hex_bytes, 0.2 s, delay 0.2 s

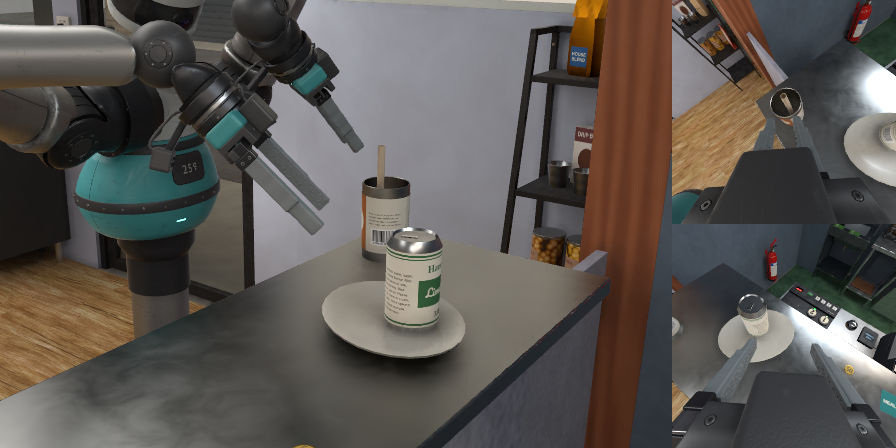R -20 267 861, 70 71 -5, -6 -1 -100, 80. L 22 251 1154, 51 77 37, 41 16 -90, 26. Camera 1679, 0 31 95, 100 -1 0

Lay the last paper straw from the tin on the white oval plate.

7D885D7AE8008008000007FC83785089D88F6E1ADA
